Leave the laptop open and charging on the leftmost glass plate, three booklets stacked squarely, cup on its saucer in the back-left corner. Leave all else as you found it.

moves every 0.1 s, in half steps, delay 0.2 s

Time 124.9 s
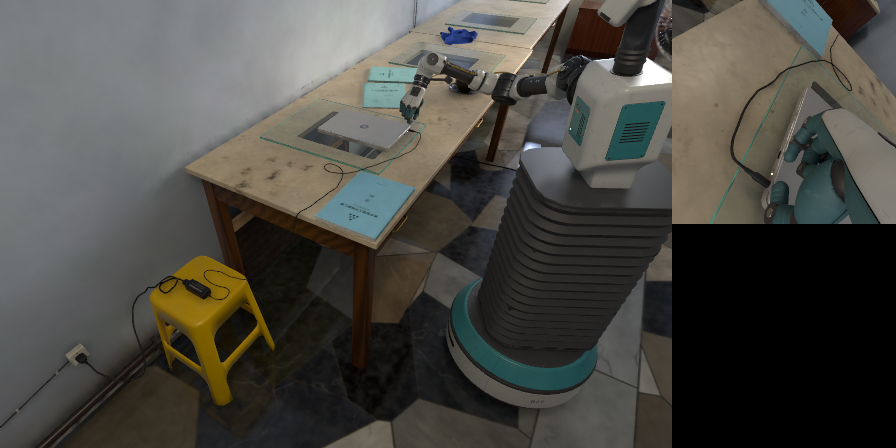C540 R570685630493600505447500416011t517529606i518566608m507543574r490541565l478539559e654646616

hold
hold
R493494500501514494500
R481496503503530489500
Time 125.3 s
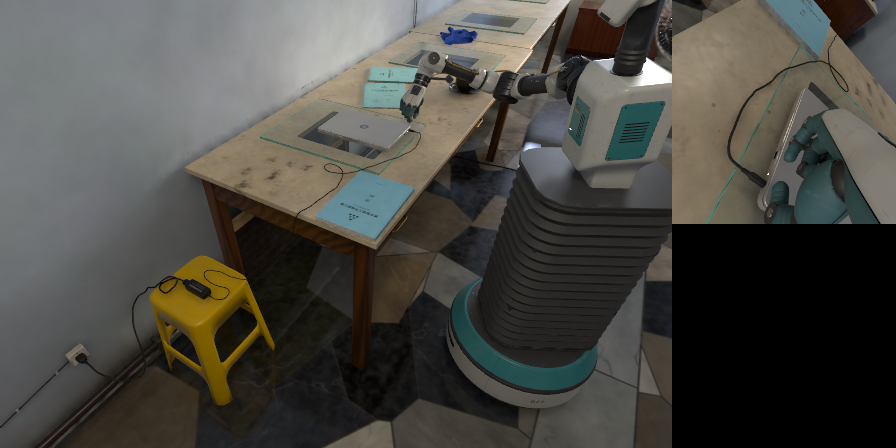C540 R569685630493600505446500416011t517529606i518566608m507543574r490540566l478539559e654646616

R471496499503538486500
R470496498504538488500
R472494496504538488500
R471494495503540489500
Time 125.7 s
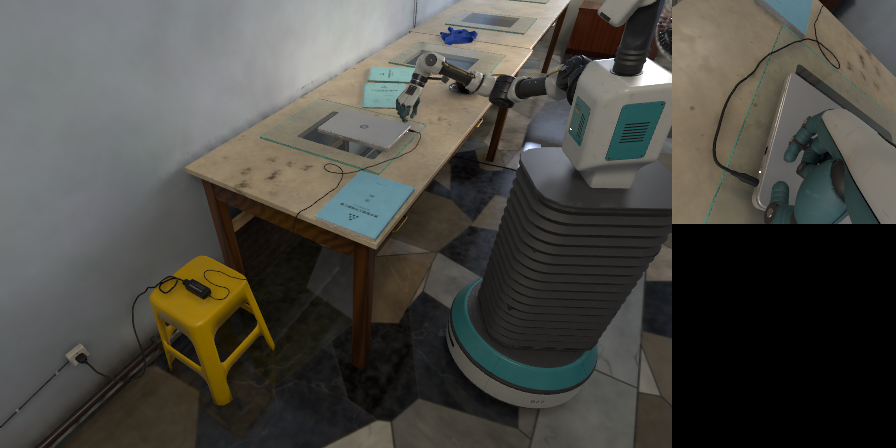C540 R565685630501600507431506428011t517528606i518566608m507543574r490540566l478539559e650649613

R470496490504540491500
R469496489502540492500
R470496486502540492500
R468496487503540493500
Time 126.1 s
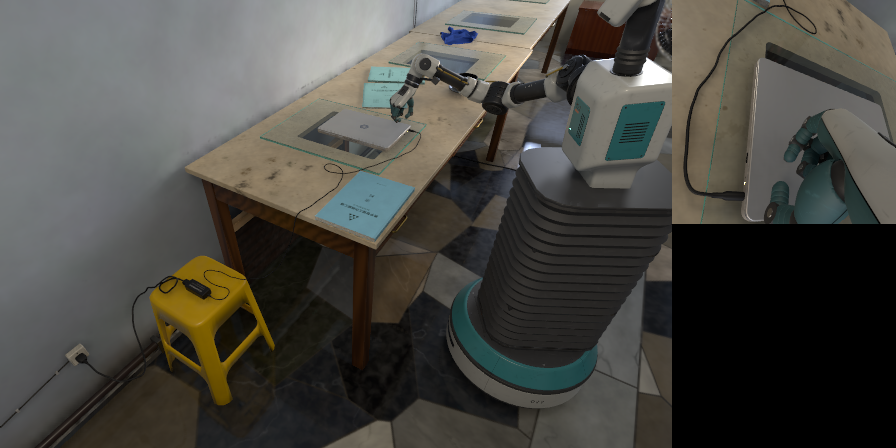C540 R559685629512599506413513452011t517528606i518566608m507543574r490540566l478539559e642654607

R468496483501540494500
R467496481502540496500
R467496478502540496500
R467496478502540496500
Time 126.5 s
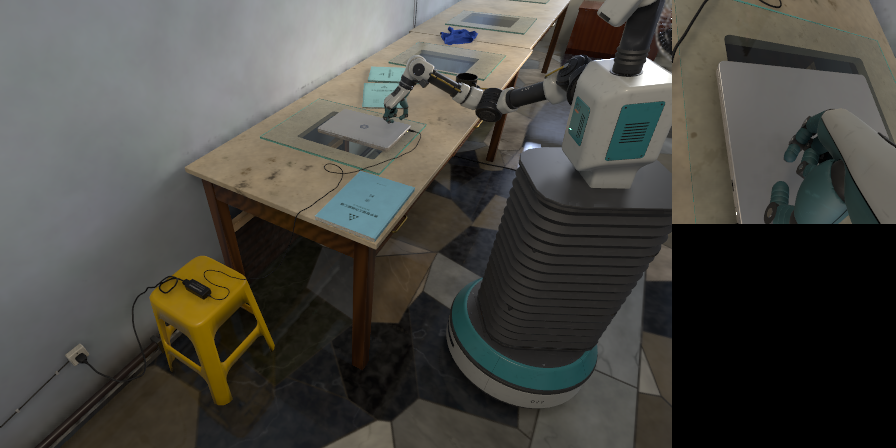C540 R553685627517598503405517475011t517528606i518566608m507543574r490540566l478539559e636657602

R466494476502540499500
R465494475503540501500
R464496473501542502500
R463496471502542503500
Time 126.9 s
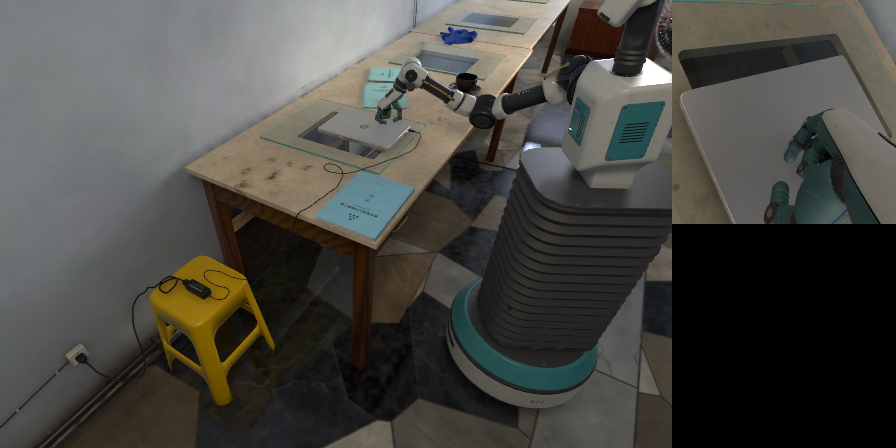C540 R546685622519598499402519503011t517528606i518566608m507543574r490540566l478539559e629660594

R465496470502540503500
R464494469503540505500
R464494466504540507500
R463494464504540507500
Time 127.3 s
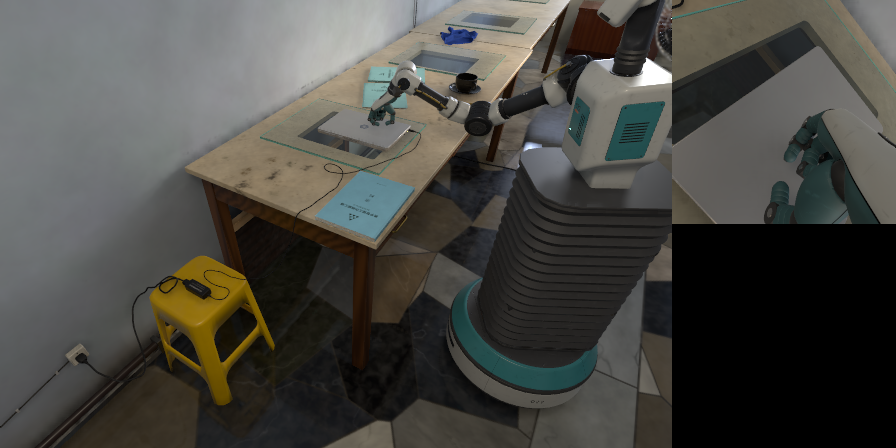C540 R538684617516598495406517531011t517528606i518566608m507543574r490540566l478539559e622662585

R462496462505540508500
R460496459505538511500
R460496455506538513500
R458494453505538516500
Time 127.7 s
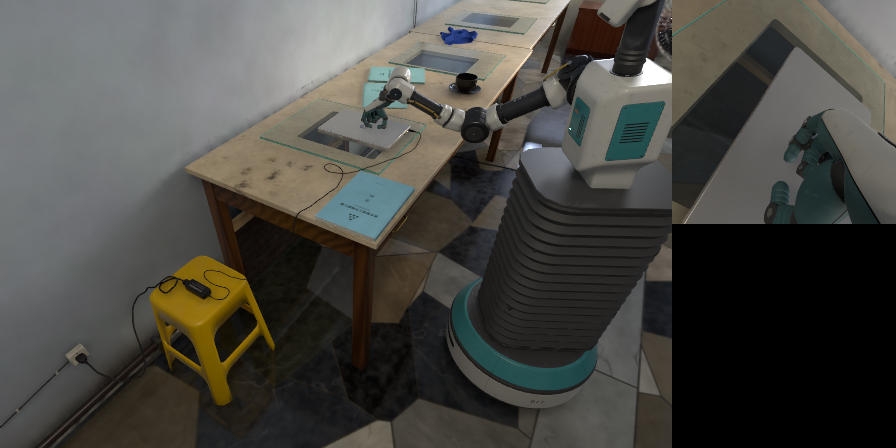C540 R530684610510599494418511556011t517528606i518566608m507543574r490540566l478539559e616662574

R459496450505538516500
R460494452505534516500
R474496467505522511500
R490496485
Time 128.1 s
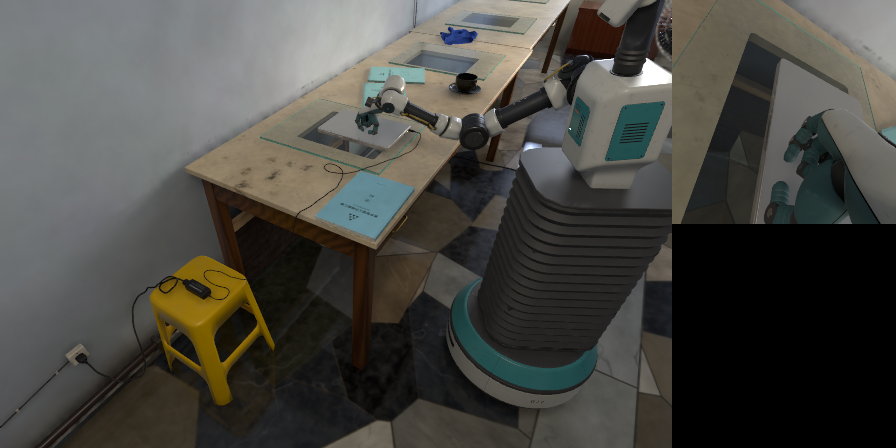C540 R520684600496600496437501578011t517528606i518566608m507543574r490540566l478539559e610662559

hold
hold
hold
hold
